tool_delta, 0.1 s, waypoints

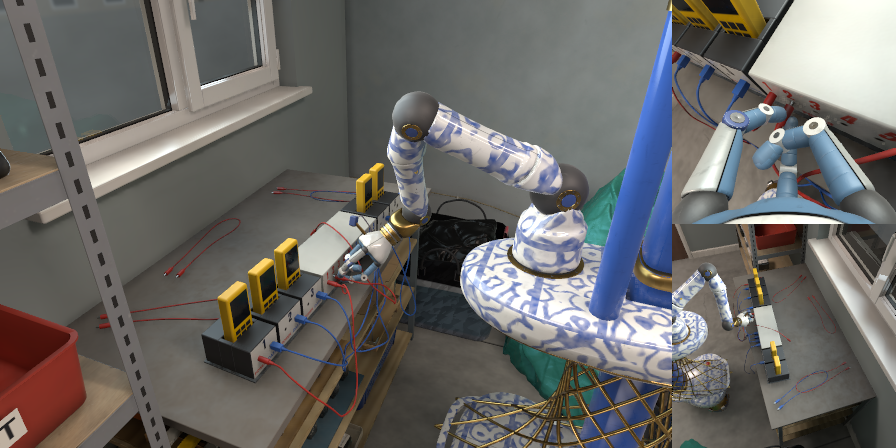R -9 687 1017, -78 58 -23, 26 64 72, 11, tips 0 -6 142, -18 -10 95, -6 13 146. Base. Camera 1501, -2 47 88, 100 4 0

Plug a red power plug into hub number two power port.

R503501503500500499498t500514490i500500501m509478490 B500500500
